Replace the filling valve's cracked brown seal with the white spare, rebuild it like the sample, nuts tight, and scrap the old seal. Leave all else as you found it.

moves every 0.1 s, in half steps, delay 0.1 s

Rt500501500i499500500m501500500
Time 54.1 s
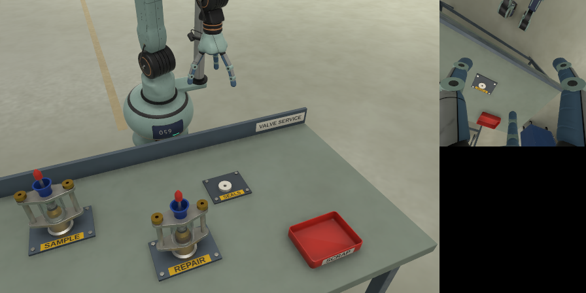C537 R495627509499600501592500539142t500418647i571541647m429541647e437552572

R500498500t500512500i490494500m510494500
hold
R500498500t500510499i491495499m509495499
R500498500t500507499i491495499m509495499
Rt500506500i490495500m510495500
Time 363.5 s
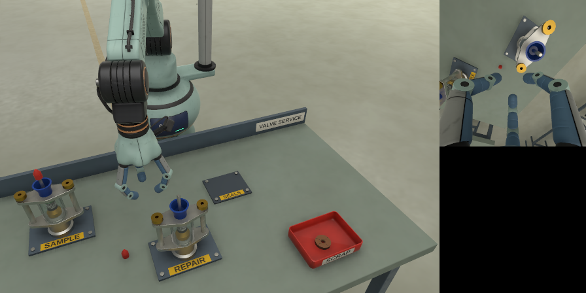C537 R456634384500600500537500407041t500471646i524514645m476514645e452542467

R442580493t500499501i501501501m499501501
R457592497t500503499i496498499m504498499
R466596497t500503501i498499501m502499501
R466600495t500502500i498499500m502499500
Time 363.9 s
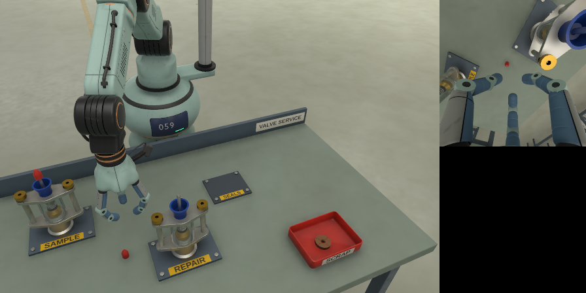C537 R445652383500600501537500407037t500472646i522513646m478513646e446549461

R472600497t500505499i495497498m505497498
R478596496t500501500i499500500m501500500
R484582498t500503499i496498499m504498499
R492560498t500499500i501501501m499501501
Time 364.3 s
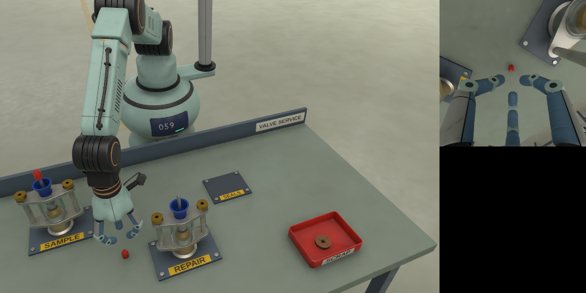C537 R439673382500600501537501407031t500476646i519511645m480512645e443560454

R498532499t500503499i497498499m503498499
Rt500500501i501500501m499500501
Rt500503500i496498499m504498499
R500500500t500497501i503501501m497501501
Rt500499501
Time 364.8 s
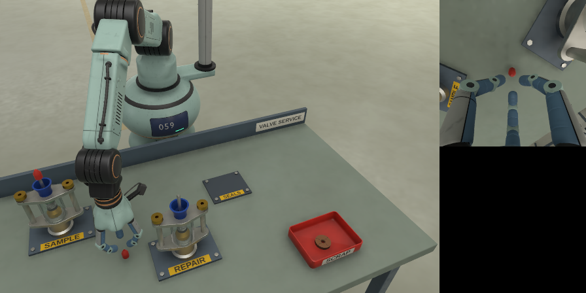C537 R438679382500600500537500407027t500477646i518511645m482511645e442564452

hold
Ri502501501
hold
hold
R500520500m500500501
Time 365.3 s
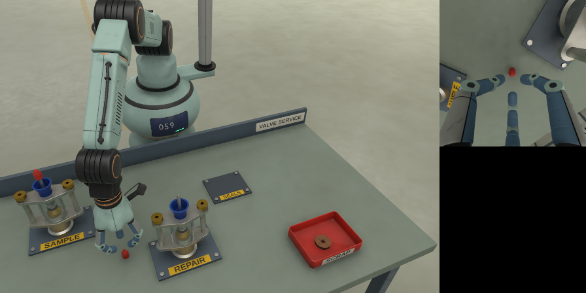C537 R438679382500600500537500407032t500476647i521512646m479512646e442564452

R499540502
R499548502
R500544500
R500536500
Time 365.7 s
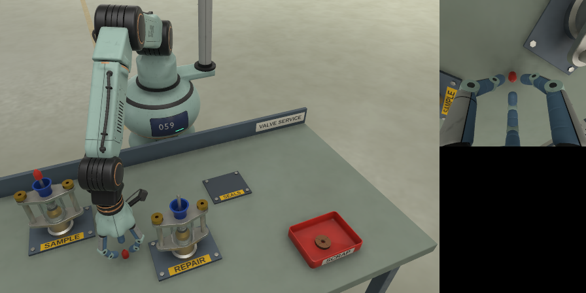C537 R438686383500600500537500407032t500476647i521512647m479512647e442569450

R499526502
R500512500
hold
hold
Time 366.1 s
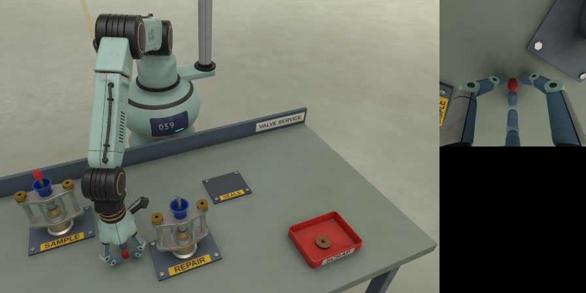C537 R438692383500600500537500407032t500476647i521512647m479512647e442572449

Rt500506500i495497500m506497500
Rt500513500i490494500m511494500
Ri489494500
Rt500503499i496498499m505497498
Rt500505497i492496496m508495495
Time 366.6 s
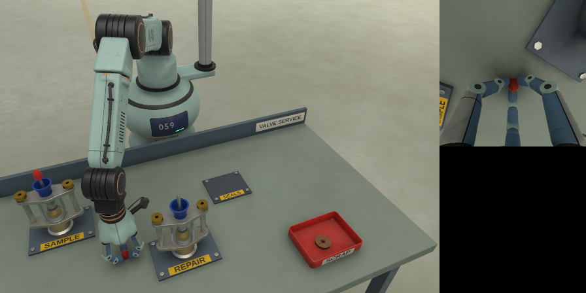C537 R438692383500600500537500407015t500486647i514508647m486508648e442572449

Rt500509495i488493493m512493493
Ri489494494m511494494
Rt500508496
hold
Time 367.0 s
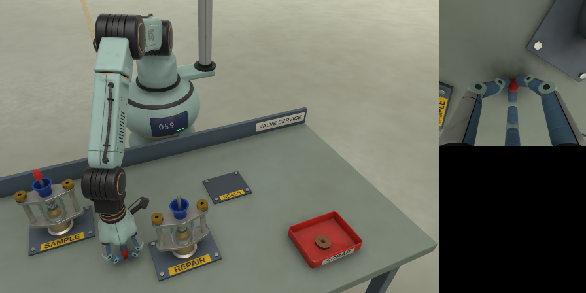C537 R438692383500600500537500407013t500486646i513508647m487507646e442572449

hold
R500482500i490493494
R502458501
R504424501
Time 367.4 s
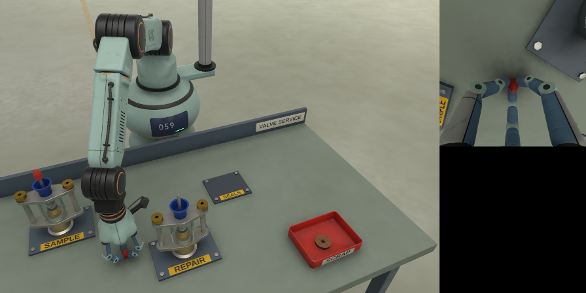C537 R438690383500600500537500407013t500486646i513508646m487507646e442571449

R510402503
R520390503
R526392503
R531390502
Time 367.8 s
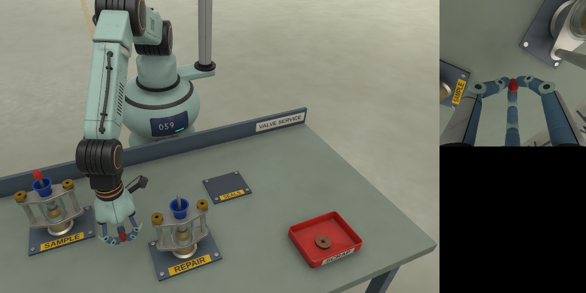C537 R440671383500600500537500407013t500486646i513507646m487507646e444559455

R532390503
R534392503
R540398505
R561414506
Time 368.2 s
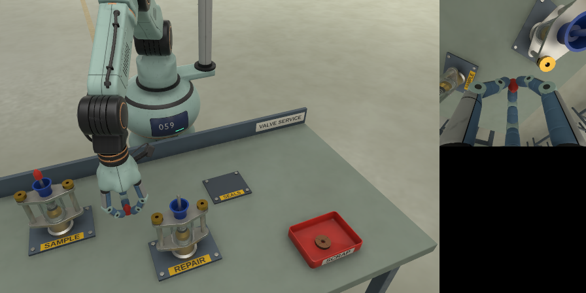C537 R447647383500600500537500407013t500486646i513507646m487507646e447547462

R581434507
R599464508
R603490509
R581518507
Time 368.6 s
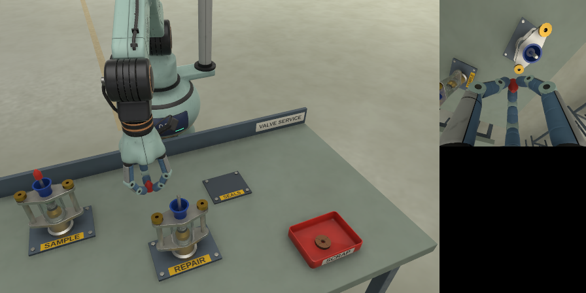C537 R464632385500600500537500407013t500486646i513507646m487507646e454542467

R548534505
R520526501
hold
R500502500
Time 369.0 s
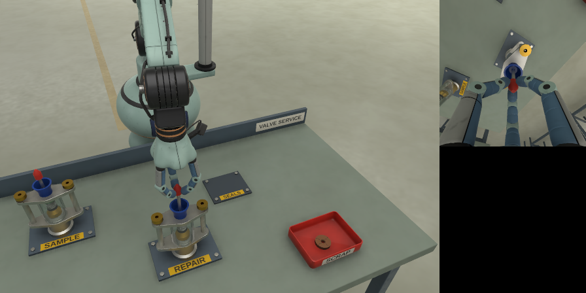C537 R476637386499600500537501407013t500486646i513507646m487507646e460545466

Ri490493494m510496495
R500500500
hold
R500502500t500513493i483489489m517491490
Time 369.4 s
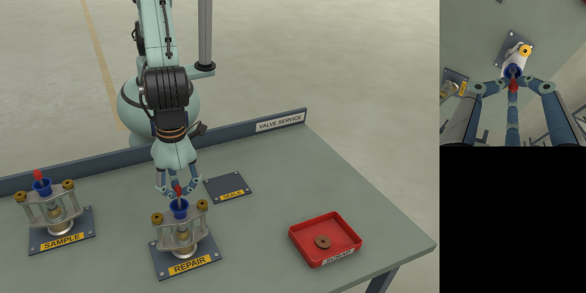C537 R476637386500600500537500407013t500486646i514507646m488507646e460545466

R500508500t500519488i476485482m524487483
R500510500t500520489i475485482m524486483
R500512500t500519489i475485482
R500512500
